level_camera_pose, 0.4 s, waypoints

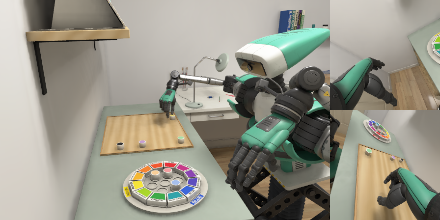R 17 486 1384, -1 100 -1, -43 -1 -90, 27, tips 15 17 124, 15 76 126, 6 43 74, -10 40 66, -21 39 60. L 185 315 496, 0 100 0, 91 0 42, 96, tips 15 12 123, 21 -106 124, 4 -106 125, -13 -107 122, -28 -104 102. Base. Camera 570, -1 32 95, 100 2 0
R504621596499600499457499410027t500500500i500500500m500500500r500500500l500500500 L546579374500600500591500542096t500500500i500500500m500500500r500500500l500500500 B500500500

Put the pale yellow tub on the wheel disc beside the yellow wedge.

R508627627500600500462500407027i500499500l501500499
